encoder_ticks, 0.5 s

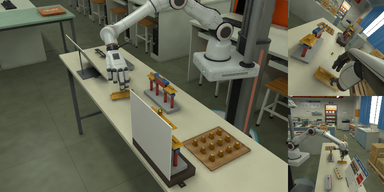R joints -4 50 68 19 84 -136, 696 196 74, 0 7 -100, -13 99 6, 33, tips 22 39 177, 34 94 178, 9 94 178, -14 57 94, -31 56 85. Torso joints 476. Base. Camera 788 1483 781, -14 -84 -52, -98 18 -2
2000,2612,2827,2268,3004,499,33,22,39,177,34,94,178,9,94,178,-14,57,94,-31,56,85,476,0,0,2048

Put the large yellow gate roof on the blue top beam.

2001,2630,2831,2281,2984,490,33,22,39,177,34,94,178,9,94,178,-14,57,93,-30,56,85,476,0,0,2048
